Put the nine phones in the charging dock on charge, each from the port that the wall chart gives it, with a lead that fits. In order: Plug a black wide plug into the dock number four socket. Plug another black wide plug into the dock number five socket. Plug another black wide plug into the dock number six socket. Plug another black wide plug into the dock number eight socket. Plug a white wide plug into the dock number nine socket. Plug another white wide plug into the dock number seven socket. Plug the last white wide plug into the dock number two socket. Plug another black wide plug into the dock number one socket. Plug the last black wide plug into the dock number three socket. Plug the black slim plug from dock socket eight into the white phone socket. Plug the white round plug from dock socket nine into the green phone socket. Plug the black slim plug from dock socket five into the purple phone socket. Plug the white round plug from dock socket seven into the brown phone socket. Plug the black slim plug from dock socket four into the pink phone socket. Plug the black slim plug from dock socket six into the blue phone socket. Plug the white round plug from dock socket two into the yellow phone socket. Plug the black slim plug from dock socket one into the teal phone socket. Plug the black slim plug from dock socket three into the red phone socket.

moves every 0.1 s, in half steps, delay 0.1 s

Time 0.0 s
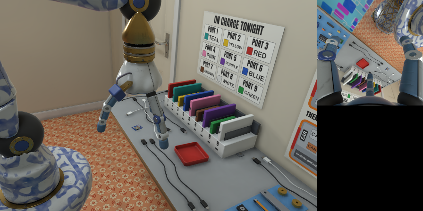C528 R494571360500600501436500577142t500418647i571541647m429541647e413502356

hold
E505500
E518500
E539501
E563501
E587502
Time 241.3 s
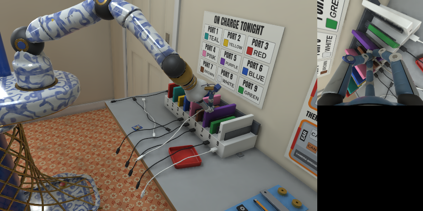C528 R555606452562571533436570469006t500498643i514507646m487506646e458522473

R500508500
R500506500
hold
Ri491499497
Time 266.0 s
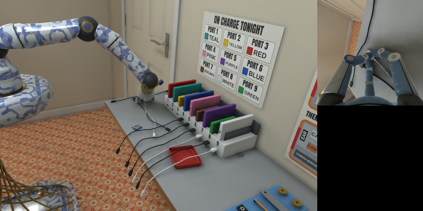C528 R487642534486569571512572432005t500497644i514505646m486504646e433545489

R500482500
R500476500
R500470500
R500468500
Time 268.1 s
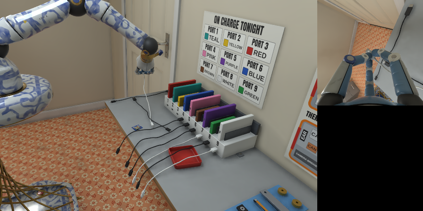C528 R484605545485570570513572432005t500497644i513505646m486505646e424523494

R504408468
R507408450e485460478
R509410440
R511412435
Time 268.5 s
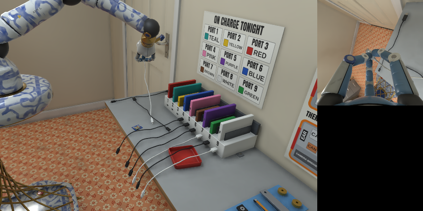C528 R485586538485570570514572432005t500497644i513505646m486505646e420513490

R512414429
R507418425
R498426423
R479438428
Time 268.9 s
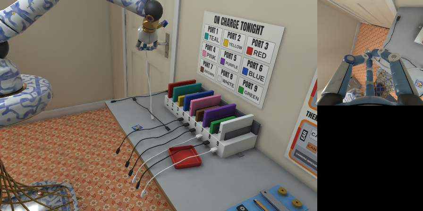C528 R487568522485570570514572432005t500497644i513505646m486505646e418506482

R463450435
R452458438i490499496
R447464441
R436472444
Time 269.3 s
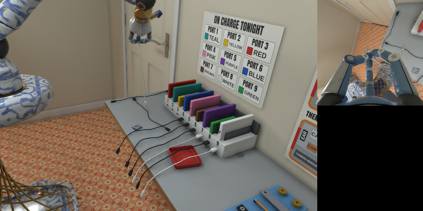C528 R480557508485570570514572432005t500497644i513505646m486505646e412496476

R424478449
R411490454
R403502458499500502500
R410522464499506502500
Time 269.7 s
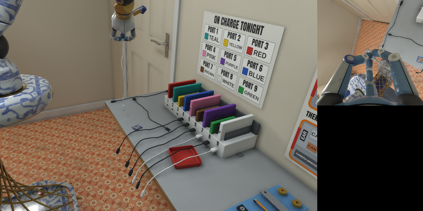C528 R463554498485569571514572432005t500497644i513505646m486505646e399486471

R423540471498512501500
R440550478498516501500
R453550483498516501500
R472532489498510501500
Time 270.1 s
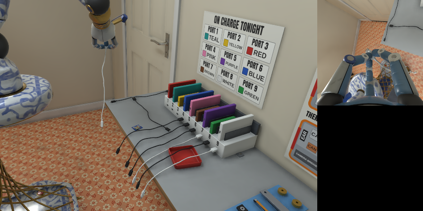C528 R448562492492569572507572431005t500497644i513505646m486505646e386478466

hold
hold
hold
R499500502500500500500
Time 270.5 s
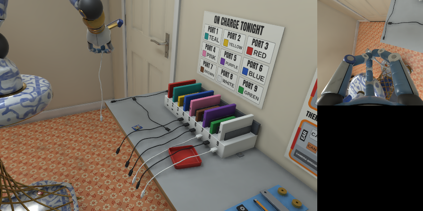C528 R446565491494570571504572430005t500497644i513505646m486505646e384477465

hold
R500500500
R495518497500508500500
R488542491500520500500
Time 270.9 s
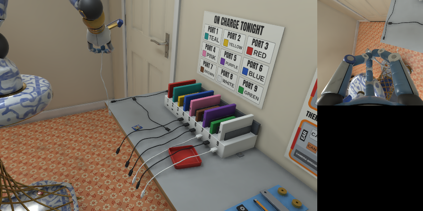C528 R446565491495570571504572430005t500497644i513505646m486505646e384477465

R498558493500530500500e504500507
R515562498500534500500
R536562503498536499500
R548560504498540499500
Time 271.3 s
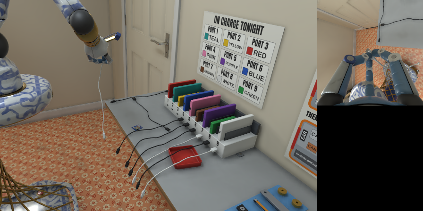C528 R448578490510570571489572431005t500497644i513505646m486505646e386478467

R557554505498540499500
R564548507500540500500
R576538510499540498500
R583530514499540498500
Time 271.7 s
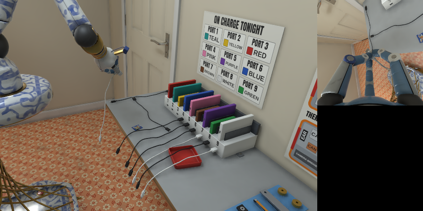C528 R461589491529570565469571437005t500497644i513505646m486505646e394482471

R591524516501538498500
R596522519501536498500
R598520520499534498500e535536540
R600518522499532498500
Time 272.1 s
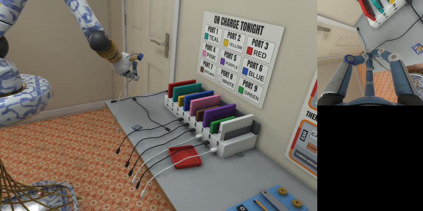C528 R481595494544571555453571447005t500497644i513505646m486505646e402488477

R603518525501530498500
R605518525501530498500
R603514525499526498500m511499496
R596512527499522498500
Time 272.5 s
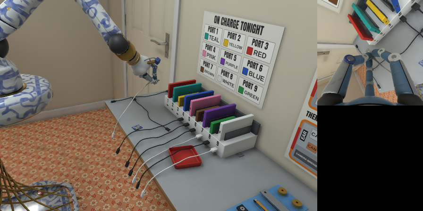C528 R499599498553571546444570456005t500497644i513506646m486505646e410497484

R583514524501520498500
R569518520501516496500
R558514517501512496500
R552510516501510498500
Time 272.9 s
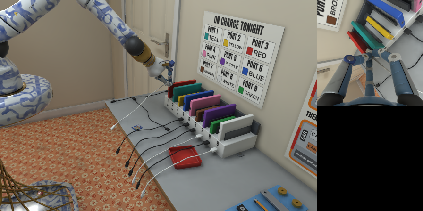C528 R518604503560571537438570464005t500498644i513506646m486505646e417507489

R542506513501510498500
R530506510
R519506507501504498500
R510508503
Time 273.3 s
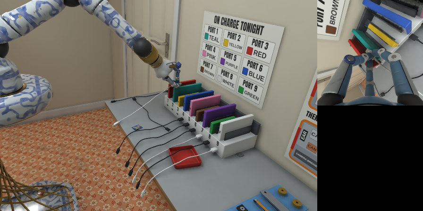C528 R526605505562571534436570468005t500498644i513506646m486505646e421514490

R504508501
R502508501
R500506500
R500506500
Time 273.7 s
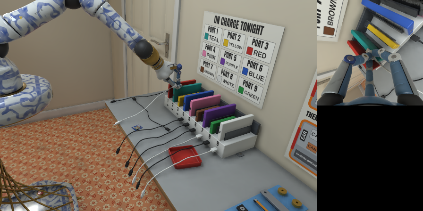C528 R527607505562571533436570469005t500498644i513506646m486505646e422516491

hold
hold
hold
Ri492499497m509498496
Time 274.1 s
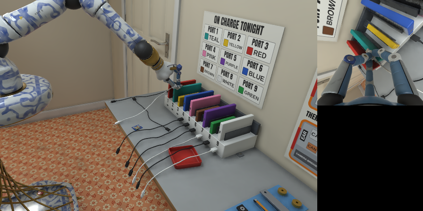C528 R527608505562571533437571469005t500498644i513505646m486505646e422516491

Ri496500499m504499499
Rt500499500i500501500m500501500
Ri501501500m499501500
Rt500498500i501501500m499502500
Rt500497500i502502500m498502500
Rt500495500i503503500m497503500
Rt500487502i505504500m496504500
